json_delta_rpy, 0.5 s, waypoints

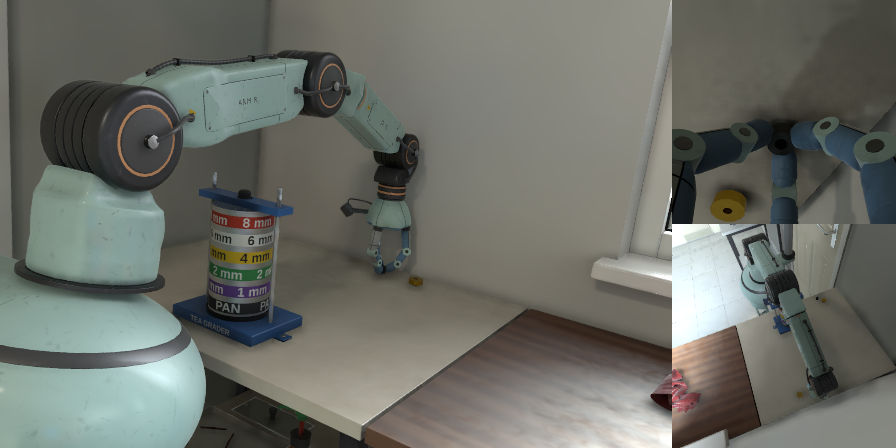R 659 -67 768, 1 0 -100, 99 -12 1, 13, tips 0 -17 145, 12 7 144, -10 6 144. Base. Camera -576 -576 1168, 87 44 -23, 47 -88 10

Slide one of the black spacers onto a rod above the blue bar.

{"arm": {"position": {"x": 0.0, "y": 0.1, "z": 26.7}, "grip": 0.00, "thumb": {"thumb_x": 0.0, "thumb_y": 8.0, "thumb_z": -3.0}, "index": {"index_x": -7.7, "index_y": -4.3, "index_z": -4.3}, "middle": {"middle_x": 7.6, "middle_y": -4.9, "middle_z": -4.5}}, "base": {"forward": -0.1, "left": 0.0, "turn_left": 0.0}}
